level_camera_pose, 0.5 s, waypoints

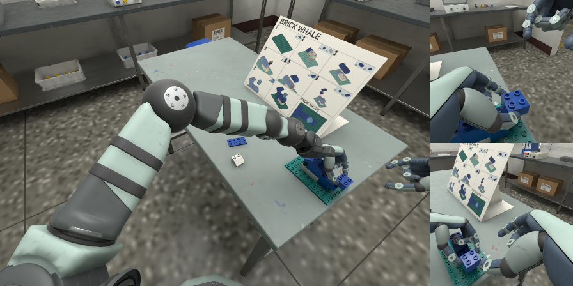R 391 381 230, -62 70 36, 50 0 87, 28, tips 12 11 104, 13 67 105, 5 37 62, -8 34 55. L 334 461 275, 40 70 -59, -82 -1 -57, 17, tips 13 -18 104, 13 -59 105, 5 -37 56, -8 -35 50. Base. Camera 1332, 0 76 65, 100 0 0
R598595308438570536550500587028t500500500i500500500m500500500r500500500 L584615319540570441418499443017t500500500i500500500m500500500r500500500 B500500500

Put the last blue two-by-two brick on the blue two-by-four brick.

Ri499500500m500500499 L584618319541570441418499443002t500496500i500505499
